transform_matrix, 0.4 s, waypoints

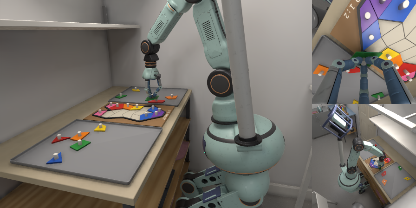R 333 -130 81, 1 -1 -100, 98 22 1, 8, tips 0 -13 145, 10 6 146, -10 6 146. Base. Camera -13 917 404, 28 -90 -33, -96 -28 -4
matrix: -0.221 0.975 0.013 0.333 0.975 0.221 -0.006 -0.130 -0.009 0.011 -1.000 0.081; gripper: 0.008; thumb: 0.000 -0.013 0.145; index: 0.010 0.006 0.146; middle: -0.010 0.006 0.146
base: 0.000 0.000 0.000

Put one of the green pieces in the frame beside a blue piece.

matrix: -0.690 0.724 0.014 0.350 0.724 0.690 0.001 -0.055 -0.009 0.011 -1.000 0.077; gripper: 0.000; thumb: 0.000 0.001 0.138; index: -0.008 -0.005 0.134; middle: 0.007 -0.005 0.134
